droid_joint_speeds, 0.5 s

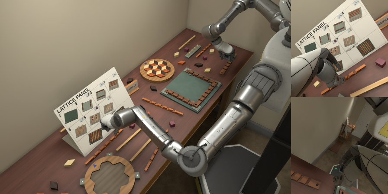R joints 78 60 -85 129 121 -94 -95, 378 -244 979, -5 -24 -97, -100 -3 6, 27, tips 14 21 134, 16 81 135, 7 47 80, -11 44 71. L joints 7 65 -8 99 55 -54 17, 598 582 919, 4 0 -100, -100 0 -4, 15, tips 15 -29 134, 16 -72 136, 7 -47 80, -11 -44 72. Torso joints 775. Base. Camera -44 1077 1966, 45 -54 -71, -78 -62 -2

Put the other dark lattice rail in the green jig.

[-0.32, 0.35, -0.07, -0.21, -0.34, 0.05, -0.80, 0.74, 0.000, 0.000, 0.000, 0.000, 0.000, 0.000, 0.000, 0.000, 0.000, 0.000, 0.000, 0.000, 0.13, -0.21, -0.17, -0.26, -0.15, 0.13, -0.08, 0.86, 0.000, 0.000, 0.000, 0.000, 0.000, 0.000, 0.000, 0.000, 0.000, 0.000, 0.000, 0.000, 0.002, 0.000, 0.000, 0.000]
